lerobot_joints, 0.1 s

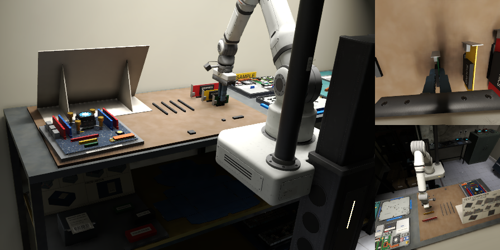R joints 13 40 106 1 33 -104, 577 -115 899, 3 0 -100, 100 1 3, 7. Torso joints 554. Base. Camera -696 832 1430, 78 -48 -39, -50 -86 6
{"j1.pos": 12.7, "j2.pos": 39.8, "j3.pos": 106.1, "j4.pos": 0.7, "j5.pos": 32.7, "j6.pos": -103.6, "grip.pos": 7, "t1.pos": 554.1, "forward.pos": 0.0, "left.pos": 0.0, "turn_left.pos": 0.0}

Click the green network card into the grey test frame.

{"j1.pos": 12.7, "j2.pos": 38.9, "j3.pos": 106.3, "j4.pos": 0.8, "j5.pos": 33.1, "j6.pos": -103.6, "grip.pos": 0, "t1.pos": 554.2, "forward.pos": 0.0, "left.pos": 0.0, "turn_left.pos": 0.0}
